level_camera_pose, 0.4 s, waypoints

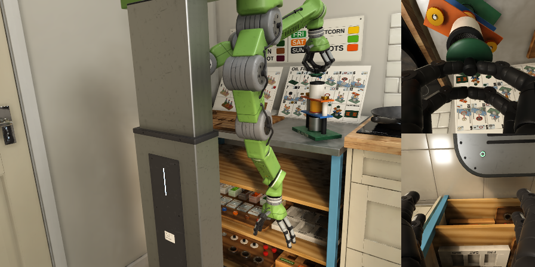R 250 733 1131, 0 100 0, -76 0 64, 126, tips 18 -74 147, 18 74 147, -18 74 147, -18 -74 147. L 494 118 1374, 18 97 18, -65 -2 76, 12, tips 19 16 130, 18 -12 130, -18 -6 128, -18 7 128. Base. Camera 1247, -1 25 97, 100 6 0
R563683533500600500424500564126t500500500i500500500m500500500r500500500 L623529593518597518435498576012t500500500i500500500m500500500r500500500 B500500500

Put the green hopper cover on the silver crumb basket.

R562683533 L625532592520596518436499576000t500495497i500509496m500502499r500498499
